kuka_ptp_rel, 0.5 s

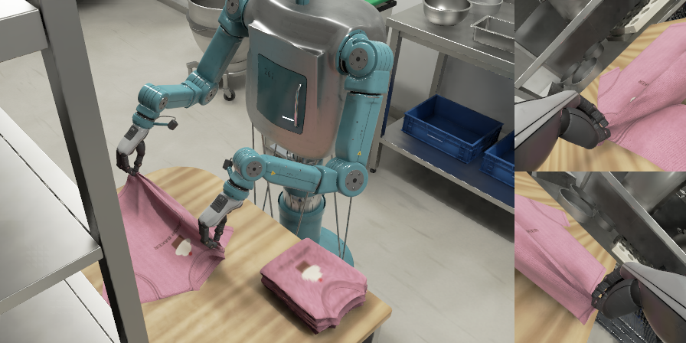R joints 27 16 -21 103 9 -83 23, 529 -195 882, -1 0 -100, 100 1 -1, 0, tips 17 47 121, 22 58 125, 4 53 123. L joints 27 16 -22 103 8 -83 25, 530 186 882, 0 0 -100, -100 0 0, 0, tips 17 -42 123, 22 -58 125, 5 -57 125. Torso joints 341. Base. Camera 1082 957 1848, -52 -58 -62, -74 67 0

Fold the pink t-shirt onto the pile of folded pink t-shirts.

R: PTP_REL {A1 6.93, A2 -1.14, A3 0.63, A4 -2.77, A5 1.87, A6 -4.22, A7 -1.46}
R: GRIP(0.5)
L: PTP_REL {A1 7.00, A2 -1.32, A3 0.69, A4 -2.78, A5 1.88, A6 -4.30, A7 -1.53}
L: GRIP(0.0)
